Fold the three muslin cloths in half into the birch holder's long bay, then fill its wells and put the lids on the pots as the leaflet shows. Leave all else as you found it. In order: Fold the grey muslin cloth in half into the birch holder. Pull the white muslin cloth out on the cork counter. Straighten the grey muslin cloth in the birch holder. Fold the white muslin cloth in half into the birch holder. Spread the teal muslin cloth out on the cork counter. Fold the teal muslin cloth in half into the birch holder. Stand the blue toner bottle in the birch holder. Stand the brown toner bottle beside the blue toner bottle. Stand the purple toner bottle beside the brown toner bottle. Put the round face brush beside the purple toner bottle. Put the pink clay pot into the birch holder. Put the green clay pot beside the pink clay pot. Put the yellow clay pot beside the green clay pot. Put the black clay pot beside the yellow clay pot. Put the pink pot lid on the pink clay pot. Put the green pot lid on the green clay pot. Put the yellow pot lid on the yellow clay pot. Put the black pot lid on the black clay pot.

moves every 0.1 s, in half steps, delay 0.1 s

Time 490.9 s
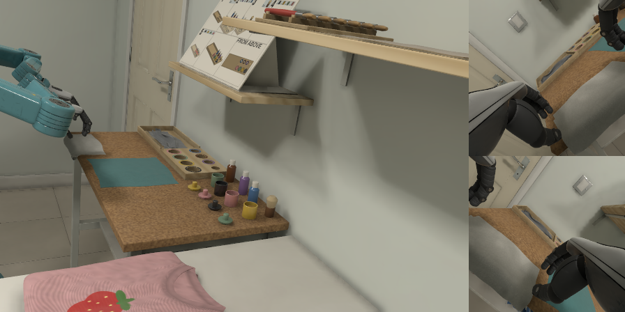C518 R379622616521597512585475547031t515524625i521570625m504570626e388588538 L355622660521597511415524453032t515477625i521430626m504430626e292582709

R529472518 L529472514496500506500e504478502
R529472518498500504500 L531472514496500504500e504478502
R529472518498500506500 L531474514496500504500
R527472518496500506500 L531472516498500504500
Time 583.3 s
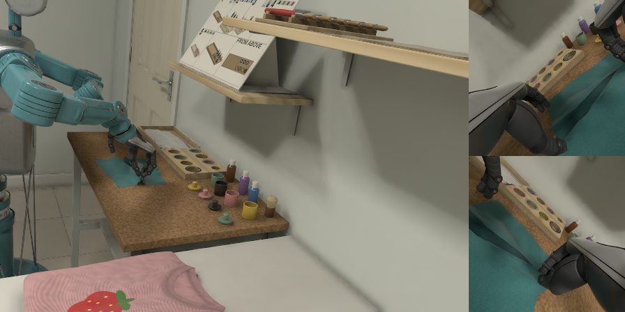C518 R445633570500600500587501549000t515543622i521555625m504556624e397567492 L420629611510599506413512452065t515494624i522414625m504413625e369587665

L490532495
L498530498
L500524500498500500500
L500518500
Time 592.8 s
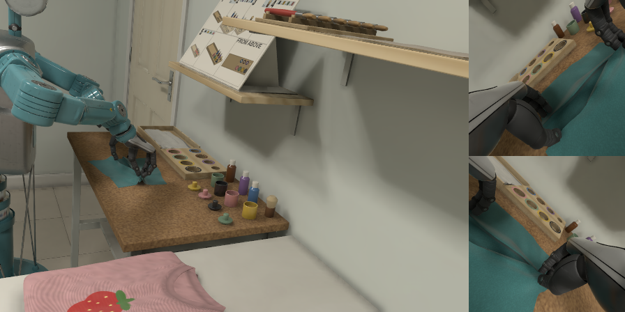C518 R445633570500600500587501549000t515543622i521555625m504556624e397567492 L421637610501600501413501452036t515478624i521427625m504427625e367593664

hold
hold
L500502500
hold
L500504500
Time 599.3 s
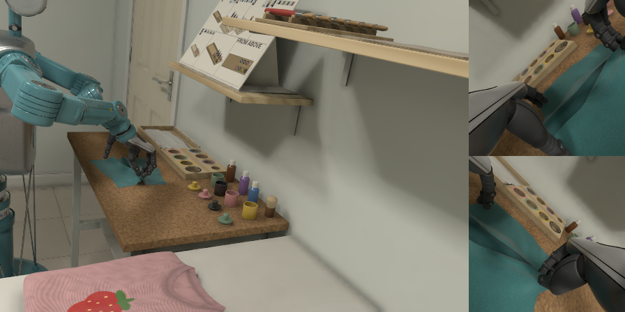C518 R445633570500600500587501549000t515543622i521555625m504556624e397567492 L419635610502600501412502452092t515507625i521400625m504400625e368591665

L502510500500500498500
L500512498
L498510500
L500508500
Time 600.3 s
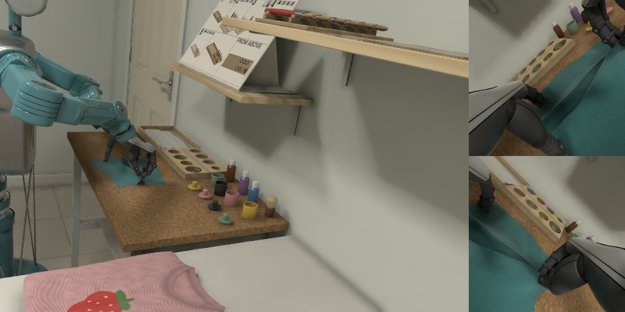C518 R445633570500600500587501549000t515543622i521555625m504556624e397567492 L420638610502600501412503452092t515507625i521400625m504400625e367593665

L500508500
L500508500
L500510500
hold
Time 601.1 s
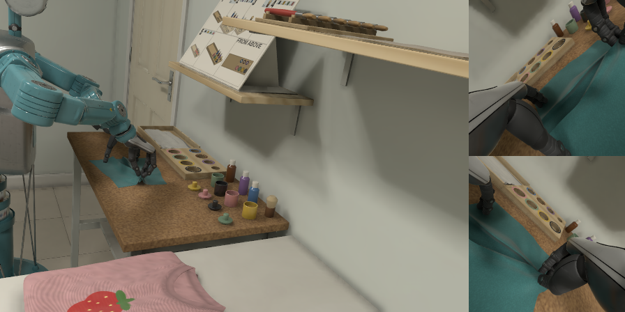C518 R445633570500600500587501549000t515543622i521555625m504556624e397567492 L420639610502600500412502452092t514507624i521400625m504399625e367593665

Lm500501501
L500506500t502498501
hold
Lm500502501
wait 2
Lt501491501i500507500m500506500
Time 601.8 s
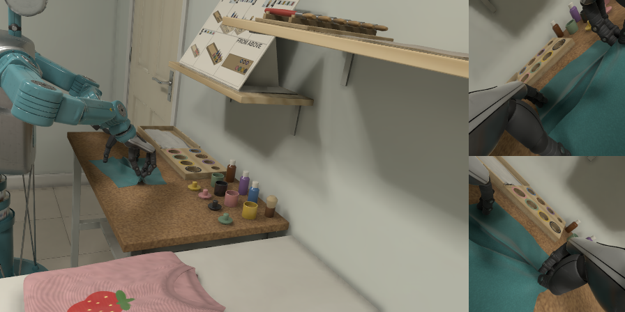C518 R445633570500600500587501549000t515543622i521555625m504556624e397567492 L420639610503600501412503452093t515507624i521400625m504399625e367593665

Lt501486501i500512501m500511500
Lt501485501i500513500m500512500
Lt501498501i500512500m500512500
Li500509500m500512500
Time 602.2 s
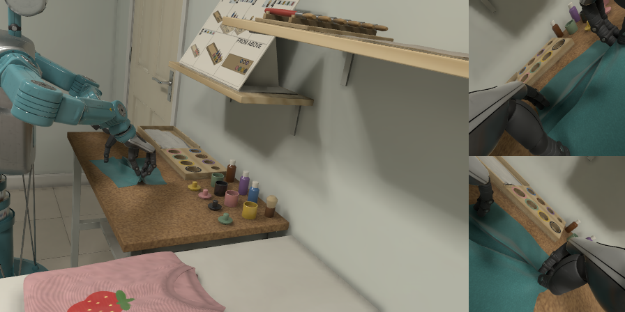C518 R444633570500600500587501549000t515543622i521555625m504556624e397567492 L419639610502600501412502452078t514502624i521413626m504407625e367593664

Li500505500m500512500
Lt501493501i500501500m500499500
Lt501486501i500503500m500499500
L498506500t501479501i500507500m500502500
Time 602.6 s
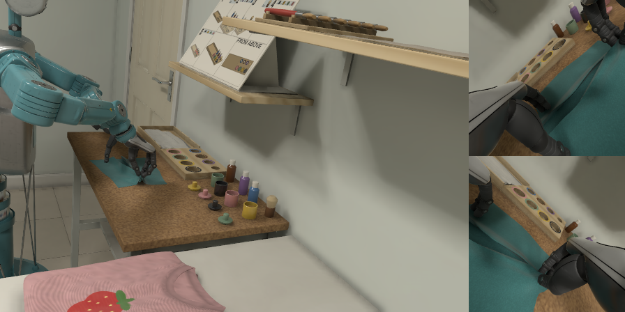C518 R445633570500600500587501549000t515543622i521555625m504556624e397567492 L419639610502600501412502452073t514503624i521419626m504411625e367593664

L500506502502500498500t501480500i500508499
L502508504t501481500i500507499m500506500
Lt502481499i500506499m500505499
L504508506t502482499i500505499m500506499
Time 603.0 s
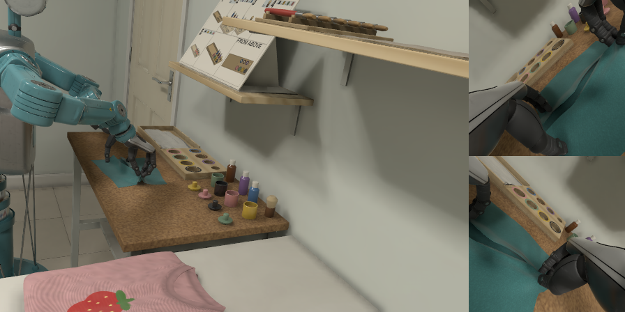C518 R444633570500600500587500549000t515543622i521555625m504556624e397567492 L419638609502600501412502452057t514495625i521428625m504416625e367593664

Lt502482499i500505499m500505499
Lt502482498i500506499m500506499
Lt501484499i500504500m500505500
Lt501489499i500502500
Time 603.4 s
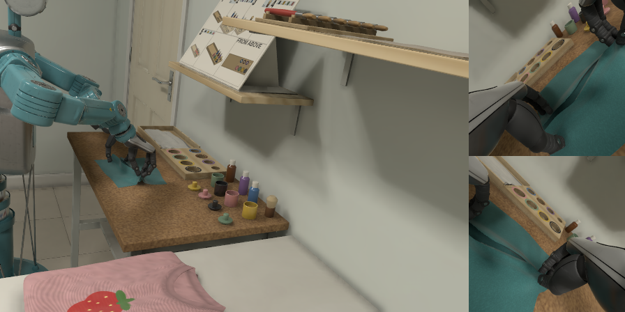C518 R444633570500600500587500549000t515543622i521555625m504556624e397567492 L419638609502600501412502452043t515487624i521434624m504423624e367593664

Lt501492500i500500501m500503501
Lt501494500i500499501
Lt501495500
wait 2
L502506504t500495500
Lt500496500i500499500
hold
L502506504500500500500
hold
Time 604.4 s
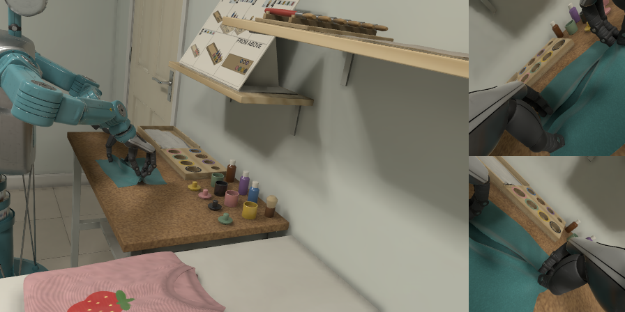C518 R445633570500600500587501549000t515543622i521555625m504556624e397567492 L419638609502600501412502452042t515487624i521433625m504426625e367593664

Lt500496500
hold
L502506504
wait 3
Lt500494499i500501500
Lt501489499i500504500m500502500
Lt501483498i500508498m500504499
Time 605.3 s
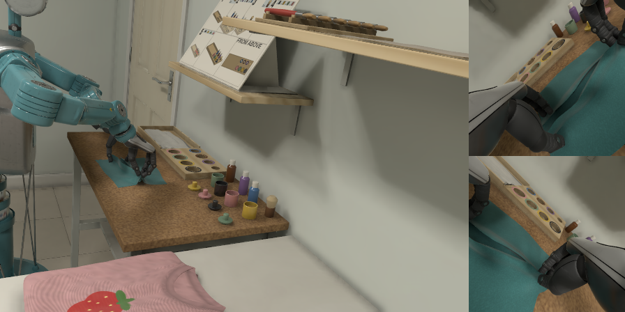C518 R445633570500600500587501549000t515543622i521555625m504556624e397567492 L419638610502600500412502452042t515487624i521434625m504426625e367593665

L502506504502498500500t501481497i500508498m500504499
Lt501482497i500507498m500505499
Lt501486497i500505499m500504499
Lt501492499m500504500
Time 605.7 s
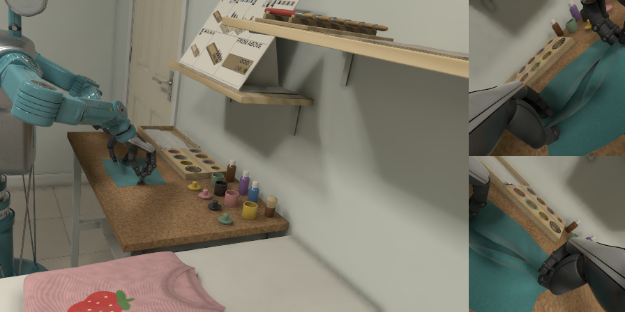C518 R445633570500600500587501549000t515543622i521555625m504556624e397567492 L419639610501600501413502451018t516470622i521443623m504431624e367593664

L500504500t500499501i500501501
L500506500t499503502
Lt499505502i500499502m500502501
Lm500503501
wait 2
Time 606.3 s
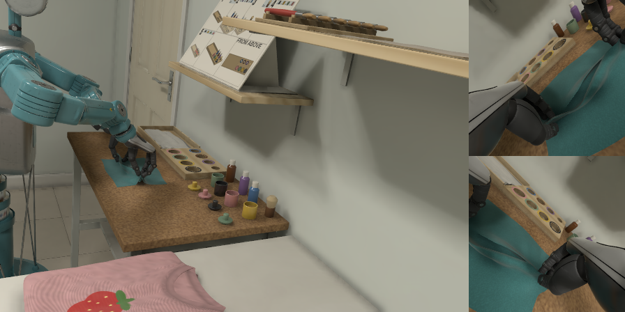C518 R445633570500600500587501549000t515543622i521555625m504556624e397567492 L420639610503600501413503451012t516467623i521445624m504434625e367593664

Lt499504501i500499501m500503500
hold
L500500500500500500500t499505501i500498501
Li500498501
L498504498t500503501
L496502498498500502500
L496496498
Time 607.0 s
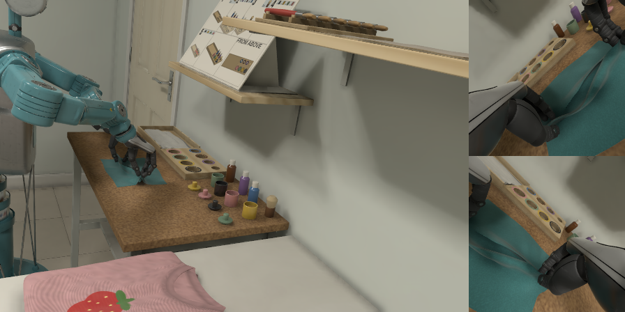C518 R445633570500600500587501549000t515543622i521555625m504556624e397567492 L420638610503600501413503451014t515470623i521445625m504437625e367593664

L498494500m500501500
L500492500i500501500
hold
Lt500499500
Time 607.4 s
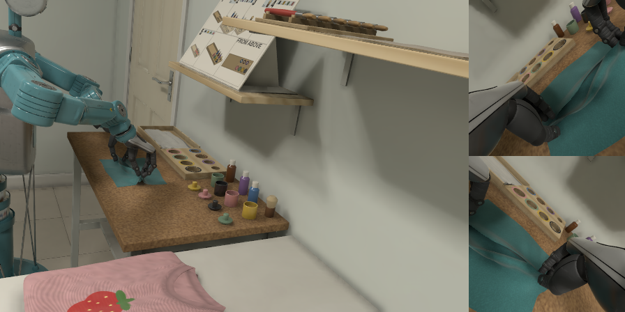C518 R445633570500600500587501549000t515543622i521555625m504556624e397567492 L419637610502600500413502451016t515472624i521444625m504437625e367593665

L500498500
hold
Lm500501500
hold
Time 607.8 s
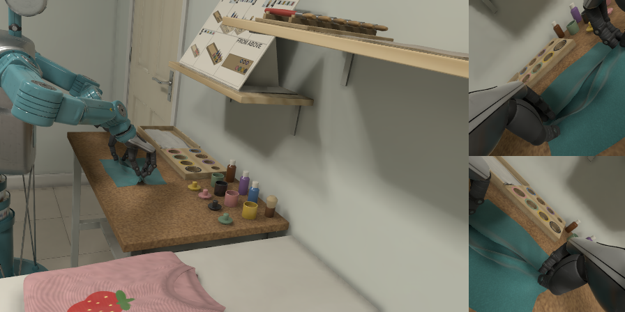C518 R445633570500600500587501549000t515543622i521555625m504556624e397567492 L419637610502600500413502451014t515471624i521445625m504438625e367593665

L502500502t500504500i500494501m500496501
L504500502t500510500i500484501m500488501
L506500504t500512500i500479500m500485500
L508500503500502502500t500510500
L510500505i500491499m500494500
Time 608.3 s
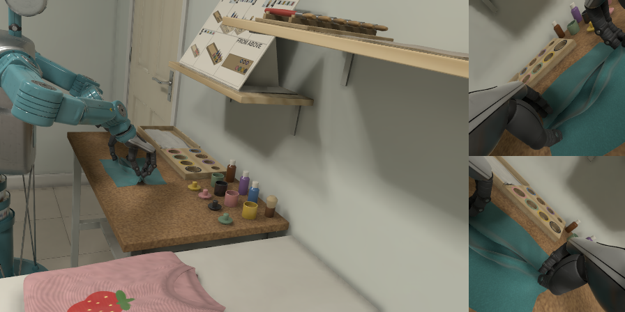C518 R445633570500600500587501549000t515543622i521555625m504556624e397567492 L420637610502600501413502451038t515480624i521428626m504426625e367593665

L512498505
L510498505500500502500
L508498503
L506500504
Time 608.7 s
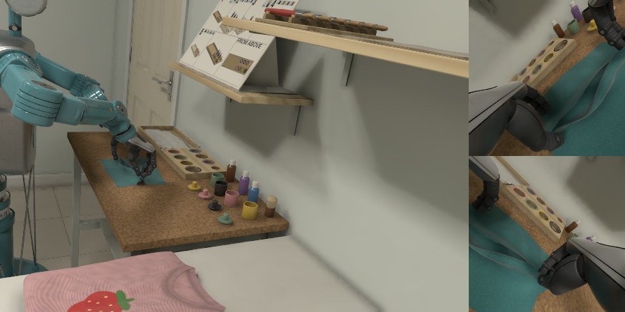C518 R445633570500600500587501549000t515543622i521555625m504556624e397567492 L423637611500600501412500452047t515484624i521422625m504422626e368592665

L504500504
L502500502
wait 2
L500502500498500500500
hold
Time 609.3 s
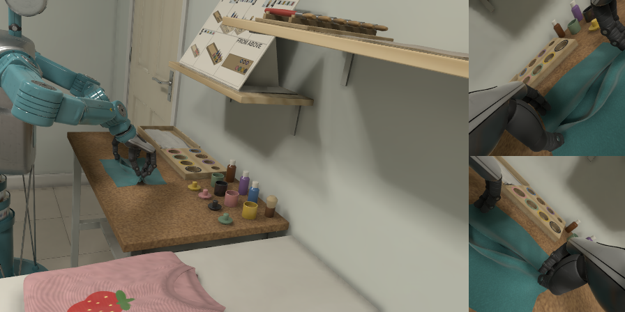C518 R445633570500600500587501549000t515543622i521555625m504556624e397567492 L423637612500600501412500452047t515484624i521422625m504422626e368592665

L500504500
L500506498
L500506498
L500504500
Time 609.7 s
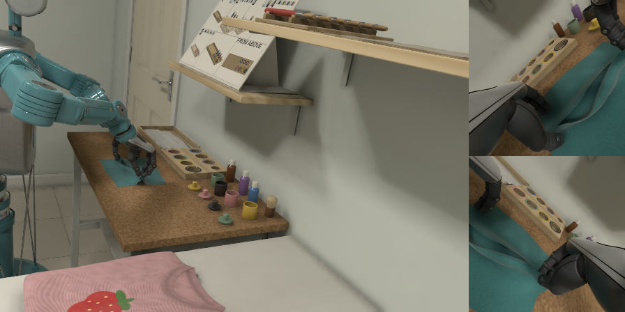C518 R445633570500600500587501549000t515543622i521555625m504556624e397567492 L423637612500600500412500452047t515484624i521422625m504422626e367592665

hold
L500502500500498500500
hold
hold
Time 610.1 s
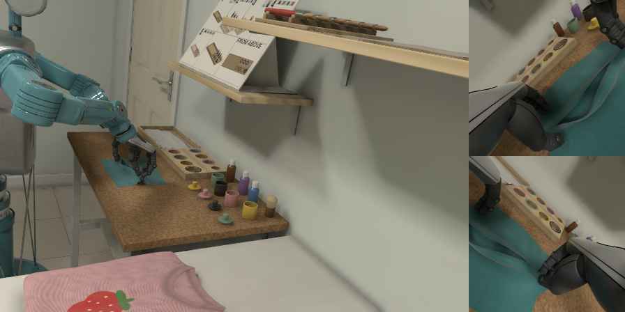C518 R445633570500600500587501549000t515543622i521555625m504556624e397567492 L423638612500600500413500452047t515484624i521422625m504422626e367593665

hold
hold
L500504500
L500506500
L500506500
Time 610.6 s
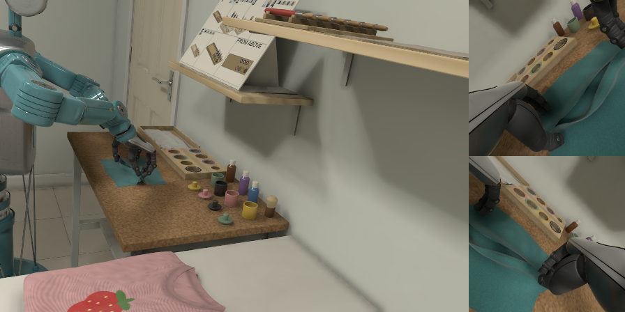C518 R445633570500600500587501549000t515543622i521555625m504556624e397567492 L423638612500600500413500451047t515484624i521422625m504423625e367593665

hold
L498506500
hold
Lm499499500
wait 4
Lm500500501
L500504500500500500500
L498504500502500498500
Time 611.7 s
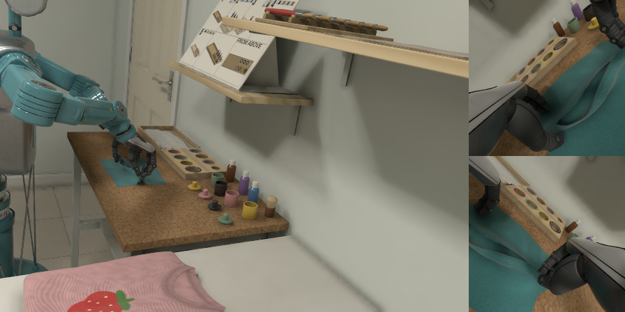C518 R445633570500600500587501549000t515543622i521555625m504556624e397567492 L423638612500600500413500451047t515484624i521422625m504422625e367593665

L498504500502500496500m500499501
L498506500504500496500
L500506500504500496500
L500506502t500500501
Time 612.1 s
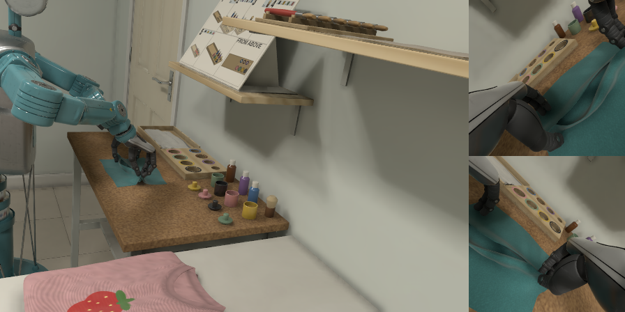C518 R445633570500600500587501549000t515543622i521555625m504556624e397567492 L423638611503600501413503451047t515484624i521422625m504422626e367593665

L500506502502500498500m500501499
hold
hold
Lt500503500i500497500m500497500
L498506500t500510500i500492500m500491500
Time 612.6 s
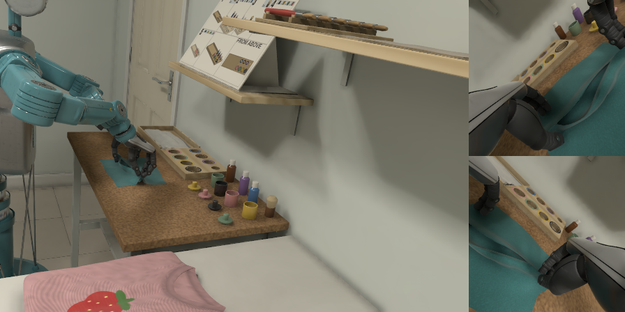C518 R445633570500600500587501549000t515543622i521555625m504556624e397567492 L423638611504600502413505452046t515484625i521422625m504423625e367593664

L496506496t500518499i500487500m500486500
L494506494t500526498i500484500m500483500
L491506493t500531496i500486500m500485500
L491506493t501527495i500491500
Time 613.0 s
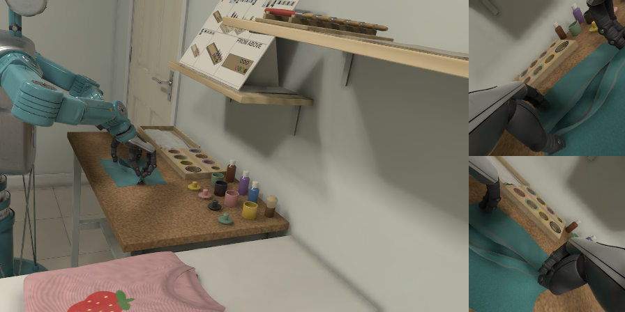C518 R445633570500600500587501549000t515543622i521555625m504556624e397567492 L423638611505600502413505451076t515498625i521406625m504406625e367593664

L494504494t501519495
L496502494t501509497
L496502494t500496502
L496502494t500488504
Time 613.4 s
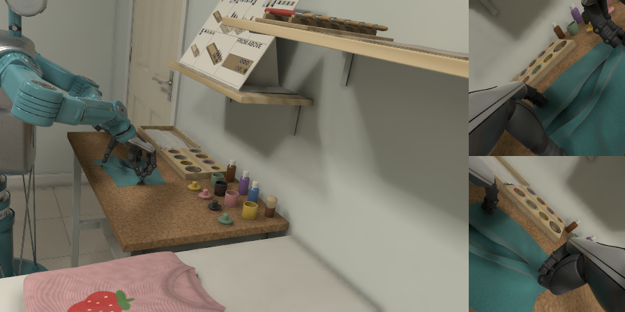C518 R445633570500600500587501549000t515543622i521555625m504556624e397567492 L422639610505600502413505452096t516521620i521400625m504400625e367594663

L496504494t499486504
L496506496t500486504
L498506498t501486504
L498506498t501486504
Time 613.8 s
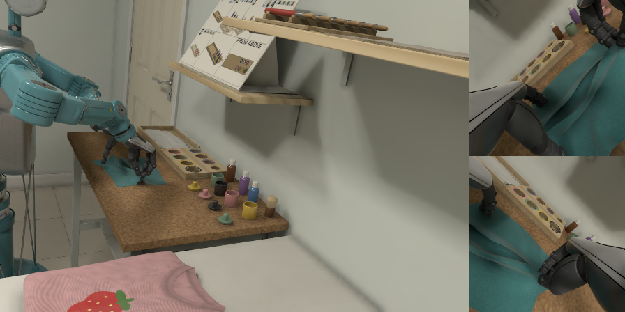C518 R444633570500600500587500549000t515543622i521555625m504556624e397567492 L420639608504600502413505452096t514514622i521400625m504400625e367594662

L498506496t502485504
L498506496t502485503
L500506498t503486503
L500506500t504487503
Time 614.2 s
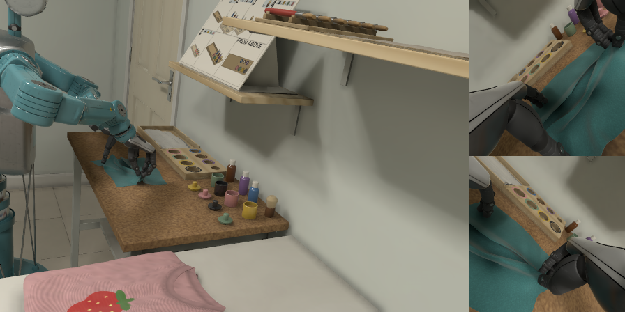C518 R444633570500600500587501549000t515543622i521555625m504556624e397567492 L419638607504600502412504452094t513509624i521400625m504400625e367594662

L502504502
Lt505489502
L504506502
Lt505491501
hold
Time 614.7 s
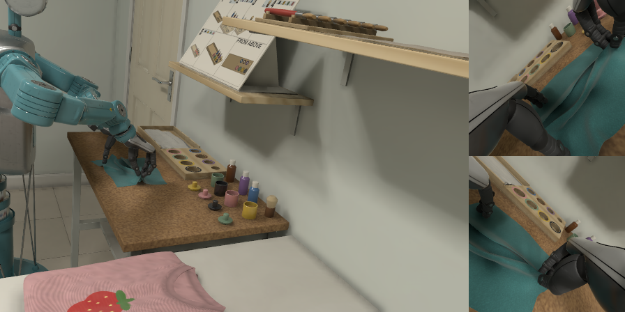C518 R444633570500600500587501549000t515543622i521555625m504556624e397567492 L419638607504600502412504452089t514504625i521400625m504400625e367594662

hold
Lt505493502
L502504502502498496500
L500504502502498494500t505494502
L498504500504498494500t505494501
L498504498504498494500t505495501
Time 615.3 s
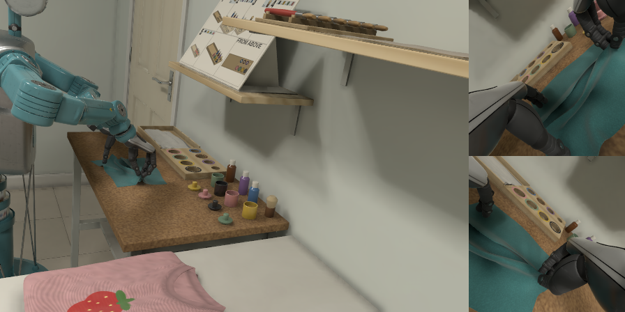C518 R445633570500600500587501549000t515543622i521555625m504556624e397567492 L419638607505600502413506452089t515504625i521400625m504400625e367594662

L498504496503500492500t505496501
L494504496503500492500t505497501
L492506497504498494500t505498500
L492506495t505501500
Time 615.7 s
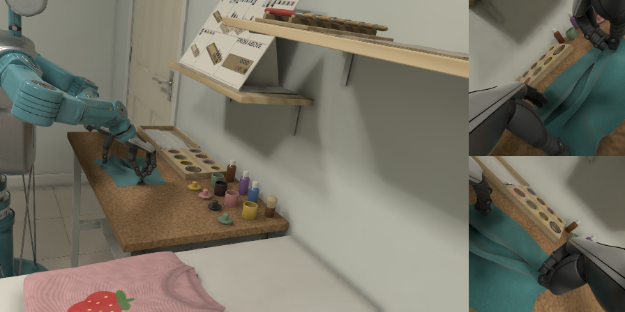C518 R445633570500600500587501549000t515543622i521555625m504556624e397567492 L418637607510599505413511452085t515500626i521400625m504400625e367594661

L489508493t505503499
L489508493t505505499
L487506491t505508499
L487506491t504511498
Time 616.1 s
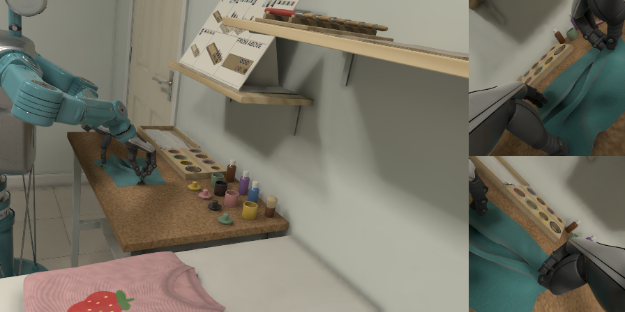C518 R445633570500600499587501549000t515543622i521555625m504556624e397567492 L416637606510599505413511451081t516497626i521400625m504400625e367595661

L485506491t503513498
L487506491t502513497
L489506493t501513497
L492506495t500510497
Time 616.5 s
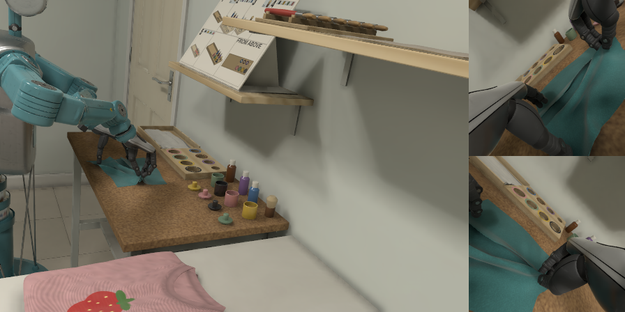C518 R445633570500600500587501549000t515543622i521555625m504556624e397567492 L414637604510599505413511451091t518506625i521400625m504400625e366596660

L492504497t499508498
L494504496
Lt498505499
Lt498502499
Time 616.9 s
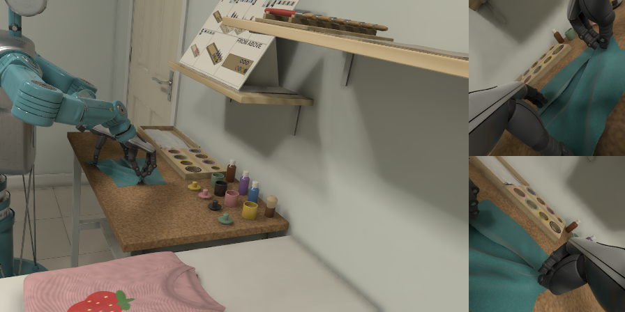C518 R445633570500600500587501549000t515543622i521555625m504556624e397567492 L413637604510599505414511451096t518511623i521400625m504400625e366596660

Lt497501499
L498504500
Lt497500500
Lt497499500
